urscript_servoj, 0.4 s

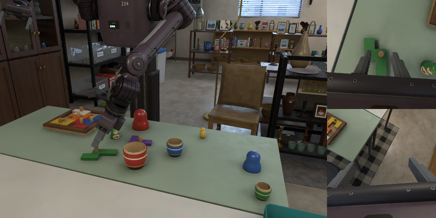R joints 76 141 -61 120 -57 40 -125, 302 -511 391, 64 22 -73, 54 -81 23, 110. L joints 88 31 -127 59 -28 35 -119, 635 192 54, 13 -48 -87, -97 -26 0, 42. Torso joints 766. Base. Camera 1236 663 446, -87 -34 -36, -37 93 0
servoj([1.3185, 2.4575, -1.0681, 2.1030, -0.9944, 0.6978, -2.1752]) # right
rq_move(0) # right
servoj([1.5350, 0.5489, -2.2242, 1.0258, -0.4821, 0.6123, -2.0805]) # left
rq_move(159) # left
set_torso([0.766])
set_base([0.000, 0.000, 0.0000])

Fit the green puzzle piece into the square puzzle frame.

servoj([1.3190, 2.4586, -1.0684, 2.1034, -0.9945, 0.6985, -2.1758]) # right
servoj([1.4769, 0.5091, -2.2166, 0.9704, -0.4511, 0.5964, -2.0729]) # left
set_base([0.000, 0.000, 0.0001])
